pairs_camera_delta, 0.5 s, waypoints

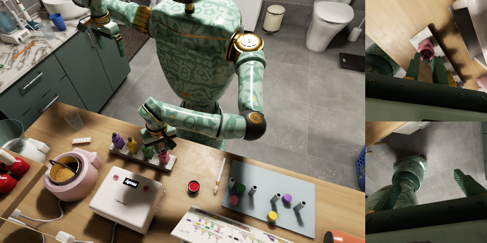R -304 -310 918, 4 61 79, -84 -41 36, 110. L -76 100 795, 4 62 78, -93 31 -20, 24. Base. Camera 805, -4 -61 -79

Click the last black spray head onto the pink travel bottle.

R: position x=+0 y=+0 z=+0 | L: position x=+0 y=-9 z=-12 rotation rx=-0.1 ry=+0.0 rz=+0.0 | base forward=+0 left=+0 turn_left=+0.0
